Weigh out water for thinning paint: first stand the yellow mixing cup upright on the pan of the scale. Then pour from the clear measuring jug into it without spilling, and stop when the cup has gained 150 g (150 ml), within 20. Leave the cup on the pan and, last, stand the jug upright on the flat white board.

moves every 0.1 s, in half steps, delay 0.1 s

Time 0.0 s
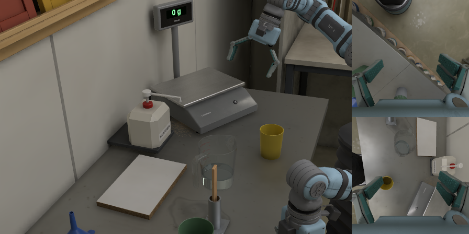C528 R551644595460590484415470543120e611614647 L556693434500600500537500407120e609653455

hold
R500494500e500494500 L500494500
R500480500e500482500 L500482500e500482500
R500464500e500464500 L500464500e500466500
R502452499e506442499 L502452499e500454500
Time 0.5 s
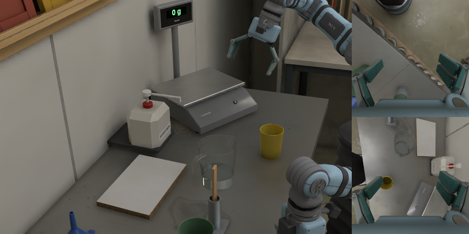C528 R551642595460590484415470543120e611612647 L556690434500600500537500407120e609651455

R502446499e514428496 L503446501e500452500
R501452497e507442497 L502454499e500456500
R501458497e500458500 L500460500e500458500
R499464498e495470503 L500464500e500462500
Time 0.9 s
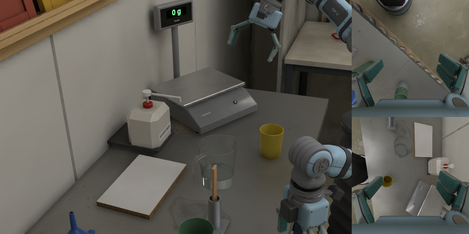C528 R552631595460590484415469543120e613598646 L556679434500600500537500407120e609641455

R498472501e485492505 L498472501e503466501
Re482510504 Le503482501
hold
hold
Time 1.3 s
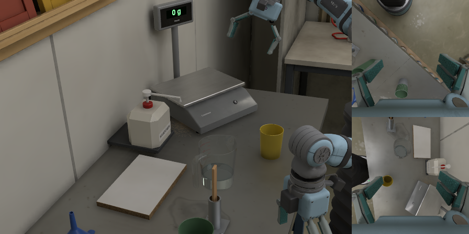C528 R551626595460590484415470543120e611595647 L556674434500600500537500407120e609634455

hold
hold
R500512487490504493484
R496528473480510485500
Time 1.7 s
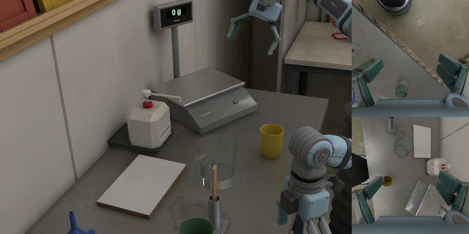C528 R551626594460590483415470544120e611596647 L556674434500600500537500407120e609635455

R491546456470518479500
R487560444463524473500
R488568435458528471500
R487574429453530471500
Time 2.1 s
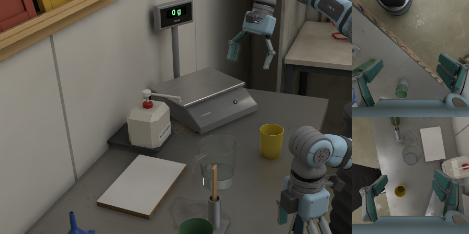C528 R549638585473590467420497560104e607597646 L556674434500600500537500407120e609635455

R489578428452532474500
R490578432454534477500e479566499
R495576432454534477500
R503574435452532478500e496526500
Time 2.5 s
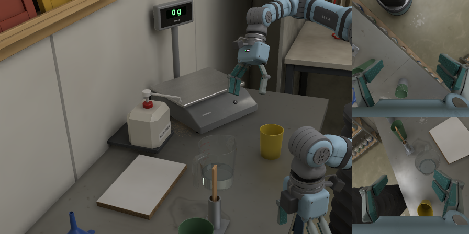C528 R547656570479580443439535571104e602609645 L556674434500600500537500407120e609635455

R510566440450532479500e497496497
R517558452453532480500e505512502
R526552461450534479500e511540506
R529542471452534478500
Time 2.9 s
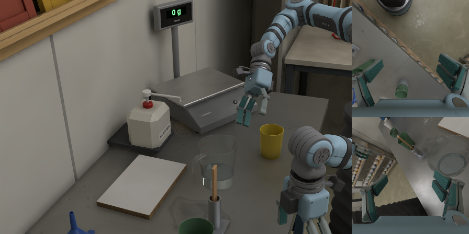C528 R550670558475558423465569563104e601615645 L556674434500600500537500407120e609634455

R529534482453536480500
R529526491456534481500
R522518501468526484500e544542504
R515510504482520489500e528518503
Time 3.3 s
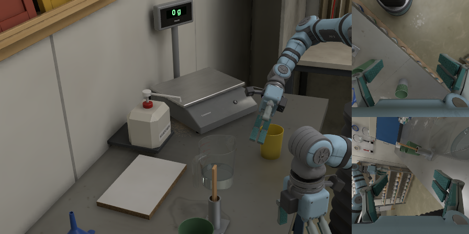C528 R556677554461534415490591541104e613634647 L556674434500600500537500407120e609634455

R511510504487516491500e523516502
R511508504487514491500e527518501
R510510507485514492500e530522499
R510508508485516492500e532518498
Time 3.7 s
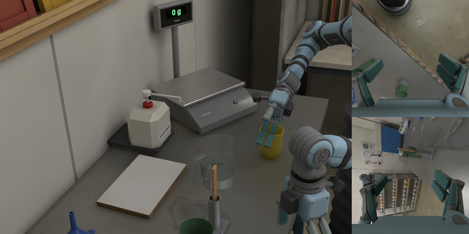C528 R559680556451527417503596529104e621640647 L556674434500600500537500407120e609634455

R509508514487518491500e529514500
R509508514490518492500e529512500
R509510514490518492500
R507512515487518491500
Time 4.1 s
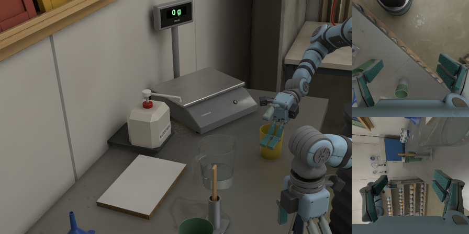C528 R561682559442523422513597519104e628644647 L556674434500600500537500407120e609634455

R511516524483526488500
R516524539478540481500
R522530552474548477500
R526532556474550477500
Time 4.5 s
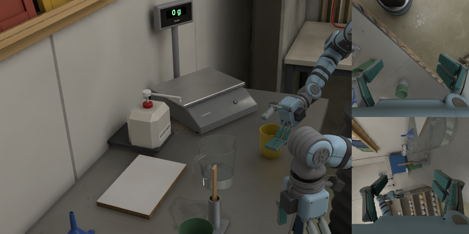C528 R564686566425520437528596498104e643649644 L556674434500600500537500407120e609634455

R530532559474552477500
R532532560474552477500
R536532558472552478500
R539530555471550480500
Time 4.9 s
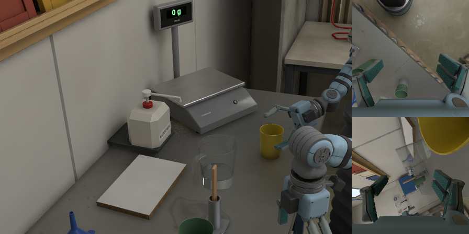C528 R570693578411523461536588470104e658652638 L556674434500600500537500407120e609634455

R541528551469548481500
R544526548465548481500
R544526542463548482500
R540524534463544486500
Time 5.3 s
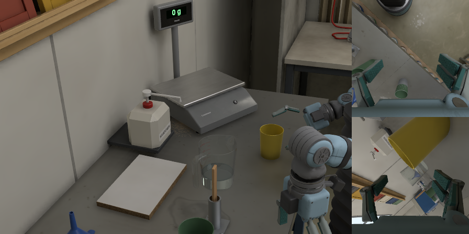C528 R580699589406531488531571437104e676653628 L556674434500600500537500407120e609634455

R538524531459544488500
R536522525457542489500
R529520520455540492500
R522518514452538496500
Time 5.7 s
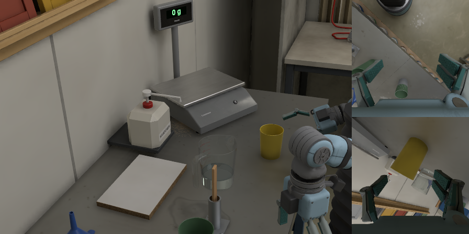C528 R588704595408538508511545411104e686652616 L556674434500600500537500407120e609634455

R513514509451534499500
R505510506454528501500
R500506504461522502500
R498502501472514502500
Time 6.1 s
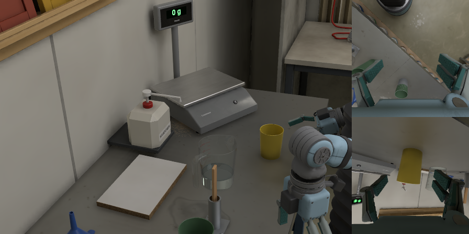C528 R590707597411543515488511401104e689653611 L556674434500600500537500407120e609634455

R498500501483508501500
hold
hold
R497500499
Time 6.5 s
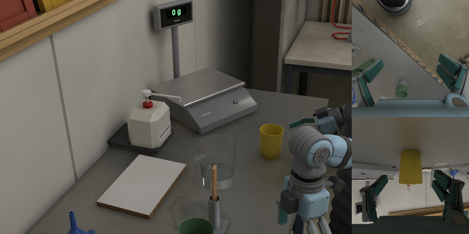C528 R590707597411544516483500402104e688653612 L556674434500600500537500407120e609635455

R484508503498500492500
R469518505496500482500
R460524508496500473500
R457528507496500469500
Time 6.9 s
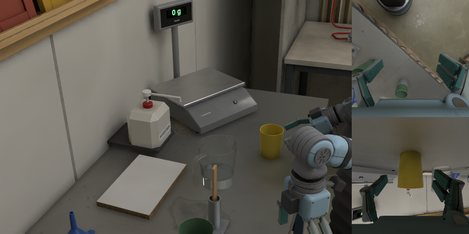C528 R585709598416552515482500402104e683656616 L556674434500600500537500407120e609635455

R452528507495500476500
R448528507498500486500
R459522506499500494500 L502500499
R473512504
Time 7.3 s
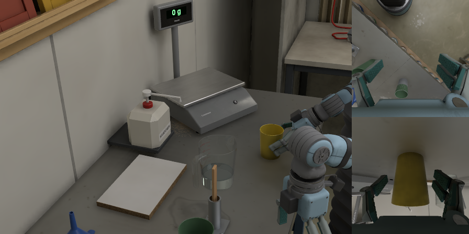C528 R574716599424564513483500401104e666662626 L556674434500600500537500407120e609635455

R487504501
hold
hold
R500500500500500500467
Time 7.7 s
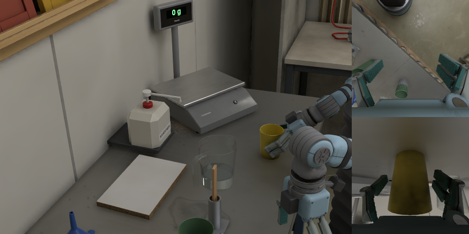C528 R572717600424564513483500401104e662664627 L556674434500600500537500407120e609635455

hold
hold
hold
hold
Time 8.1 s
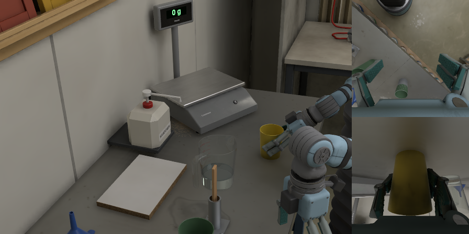C528 R572717600424564513483500401072e662664627 L556674434500600500537500407120e609635455

hold
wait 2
R501482502500496500500
R498464501501490502500
R488462497501474502500
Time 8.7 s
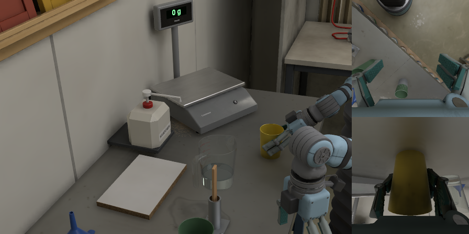C528 R572714600424564512485500401072e659660632 L556674434500600500537500407120e609635455

R477472489501458502500
R460486481499450503500
R443498478497450503500
R424500484496454506500
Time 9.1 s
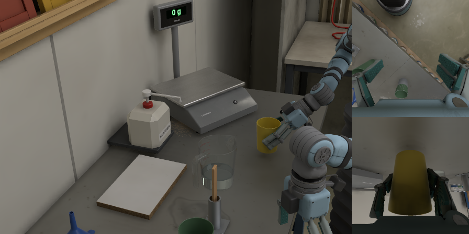C528 R567709597423563491512500401072e644646645 L556674434500600500537500407120e609635455

R412496495497458508500
R404488507497464508500
R403480519499472507500
R408470530500480504500
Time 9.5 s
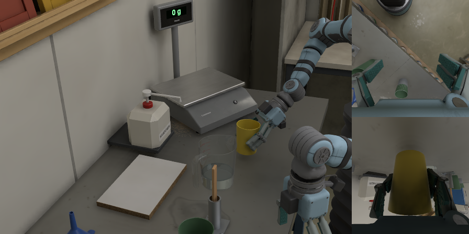C528 R548708596427559465543499410072e623636649 L556674434500600500537500407120e609635455

R411462537500486504500
R415460544501492502500
R422454550503498501500
R427452556504504498500
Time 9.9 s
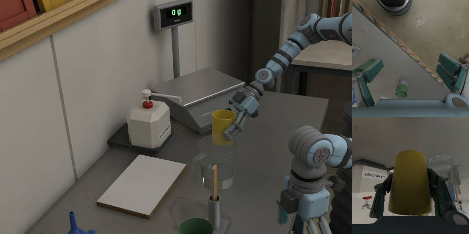C528 R527700605432558455555499416072e611631647 L556674434500600500537500407120e609635455

R433450560505510496500
R440452570504516494500
R447454575505522491500
R452456582505530491500
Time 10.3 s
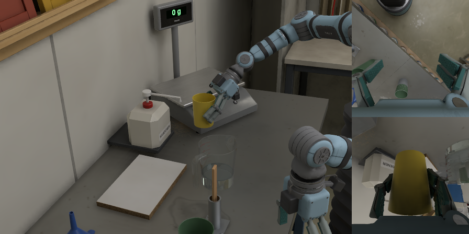C528 R513690619432563461549499413072e606628646 L556674434500600500537500407120e609635455

R458458590505536491500
R466464593505542491500
R473472594503548492500
R478478594503552492500
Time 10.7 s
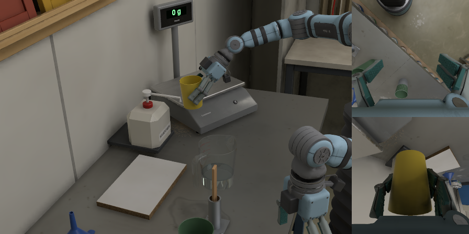C528 R505681638430570482523498403072e603628645 L556674434500600500537500407120e609635455

R486486588502552495500
R491492581502554499500
R495498575503554501500
R501504568503554503500
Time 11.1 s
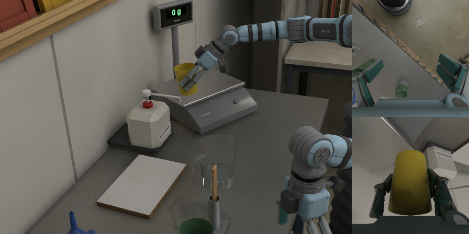C528 R502678655431572506490498401072e601631643 L556674434500600500537500407120e609635455

R505510562503554503500
R506514555504552505500
R508518545505550506500
R512524534508550507500
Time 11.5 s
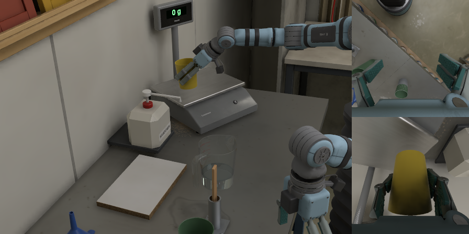C528 R503679670438571533452499412072e598637639 L556674434500600500537500407120e609635455

R514530525509548509500
R510534513508540507500
R507536501507528506500
R502532495503514503500
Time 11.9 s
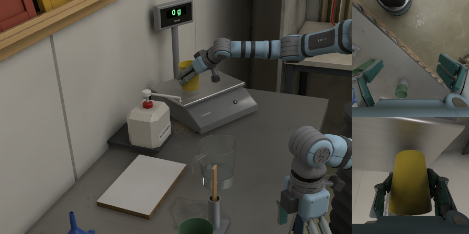C528 R506685676450566556425500434072e594645632 L556674434500600500537500407120e609635455

R501526493
R499516494
hold
hold
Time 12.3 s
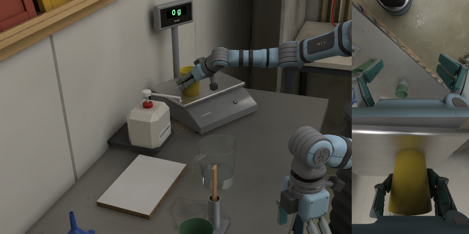C528 R506690676453564560421500439072e592649628 L556674434500600500537500407120e609635455

hold
hold
R500500500500500500532
hold
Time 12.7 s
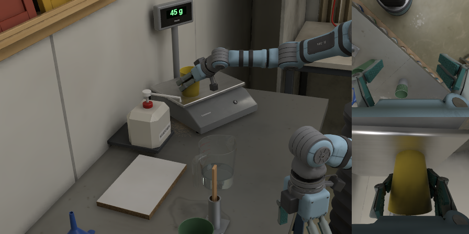C528 R506690676453564560421500438072e592649628 L556674434500600500537500407120e609635455

hold
hold
hold
hold
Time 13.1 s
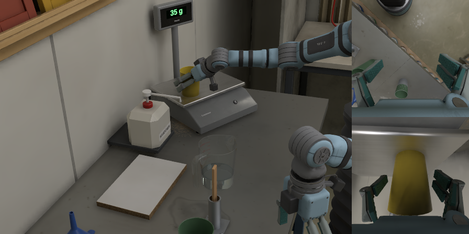C528 R506691676453564560421500438104e592649628 L556674434500600500537500407120e609635455

R508494490
R519486476
R531474462
R541462450
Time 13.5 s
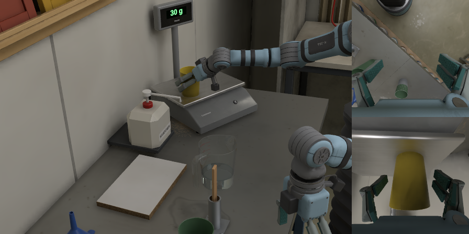C528 R508689673453564560421500438104e595649631 L556674434500600500537500407120e609635455

R546452441502502499460
R546448437506504495460
R541458426509504491460
R532472403509500491460
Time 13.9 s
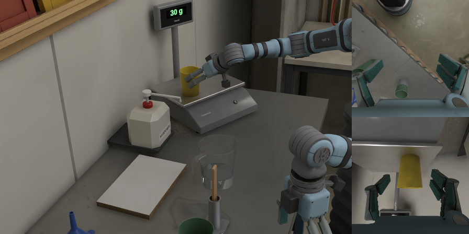C528 R517679661453563563421502439086e602642639 L556674434500600500537500407120e609635455

R520486387507496492461
R508496384505492496500
R501500378499488498500
R495502376496488500500
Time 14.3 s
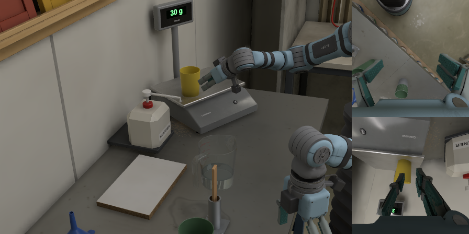C528 R522675638454561564423509437028e600656629 L556674434500600500537500407120e609635455

R491500376493488499500
R488500375491488500500
R487498376489490501500
R487496376488492499500
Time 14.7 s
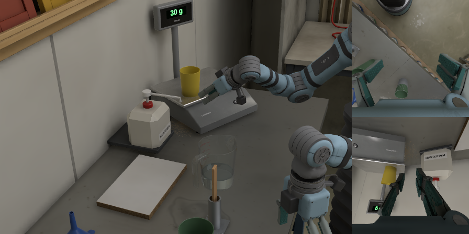C528 R521676612449564557429506430028e594670604 L556674434500600500537500407120e609635455

R487494376489492494500
R487492376490494492500
R487488378491494491500
R489486377491492491500
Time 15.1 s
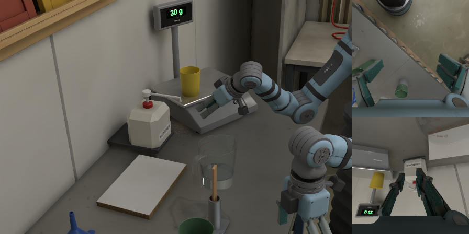C528 R518674585449571549432503426028e590672575 L556674434500600500537500407120e609635455

R492484378491492491500
R494480379493492490500
R498480386494490492500
R500482396492490493500
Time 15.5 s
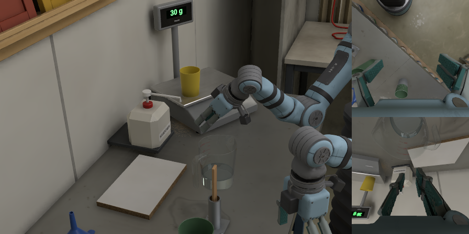C528 R516671558453577544436505423028e587662552 L556674434500600500537500407120e609635455

R502484413493492494500
R503490439494494496500
R502494466
R501498488
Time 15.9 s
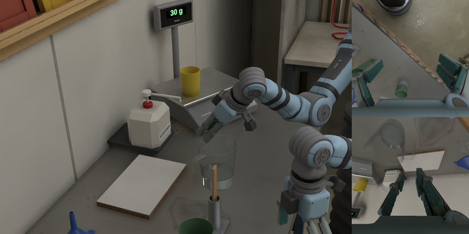C528 R516667539454580539441505420028e587654540 L556674434500600500537500407120e609635455

hold
hold
hold
R500500500
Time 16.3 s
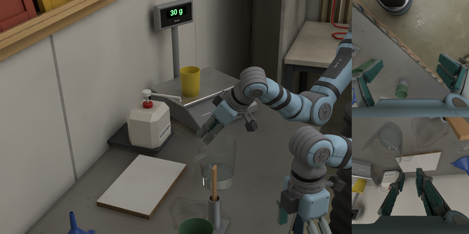C528 R516667537454581537441504419028e587653540 L556674434500600500537500407120e609635455

hold
R500506500e500506500 L500506500e500506500
R500518500e500518500 L500518500e500518500
R500532500e500532500 L501530502e500532500
R500542500e500542500 L500540500e500542500
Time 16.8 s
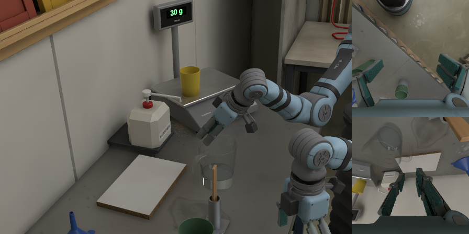C528 R516669537454581537441504419028e588655540 L556676434500600500537500407120e609636455

R500550500e501548502 L500550500e500548500
R500550500e503548501 L500552500e502548499
R500544500e501544502 L500544500e500544500
R501540502e500542500 L500540500e500542500
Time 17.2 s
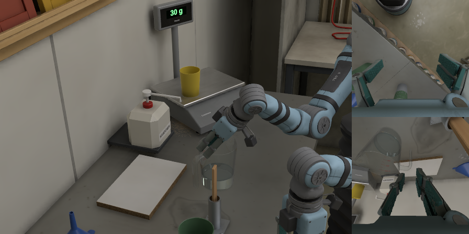C528 R516680537454581537441504419028e588665540 L556687434500600500537500407120e609646455

R501538502e498540501 L500538500e500540500
R500538500e500540500 L500538500e500540500
R500540500e500540500 L500538500e500542500
R500538500e500540500 L500538500e500542500
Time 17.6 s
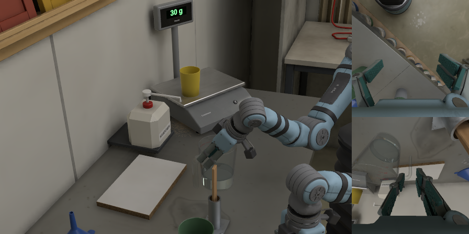C528 R516689537454581537441504419028e588674540 L556696434500600500537500407120e609656455

R500540500e500542500 L500542500e500542500
R500542500e500544500 L501544502e500544500
R501544502e500544500 L501542502e500544500
R503540501e500542500 L500540500e500542500
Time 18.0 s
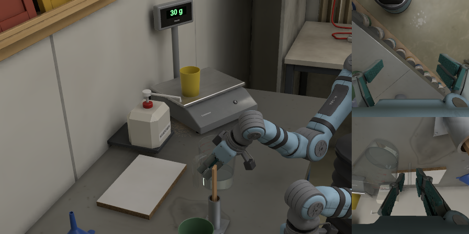C528 R516698537454581537441504419028e588683540 L556705434500600500537500407120e609665455

R502532499e497538499 L500532500e499536498
R500522500e497528497 L502522499e499528498
hold
hold
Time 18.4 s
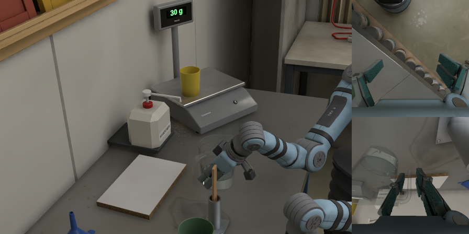C528 R516706537454581537441504419028e587692540 L556713434500600500537500407120e609673455

hold
hold
hold
R487508510505498506500
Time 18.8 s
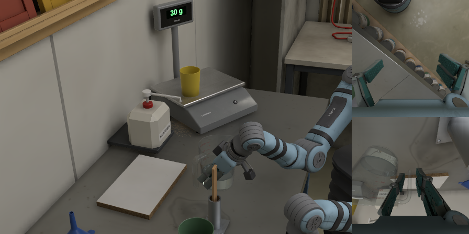C528 R516705538454581537441504419028e587692540 L556712434500600500537500407120e609673455

R474514521510498513500
R468516526513500514500
R465514529513500514500
R467512529507498510500
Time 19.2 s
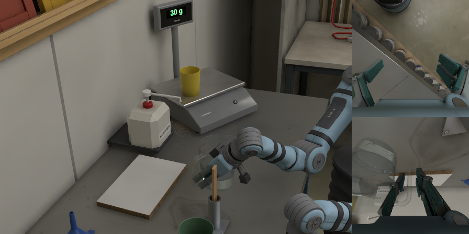C528 R511708541449575542441505419028e588694541 L556713434500600500537500407120e609673455

R472510524503498505500
R476508520
R481506516
R489502510
